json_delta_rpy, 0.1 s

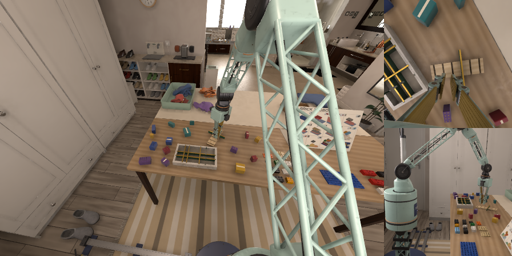R 782 125 77, -2 1 -100, 77 -64 -2, 18. Base. Camera 63 221 783, 73 10 -67, 13 -99 0

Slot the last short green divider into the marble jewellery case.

{"arm": {"position": {"x": 10.8, "y": -8.7, "z": -0.4}, "rotation": {"roll": 0.0, "pitch": 0.1, "yaw": 3.6}}}
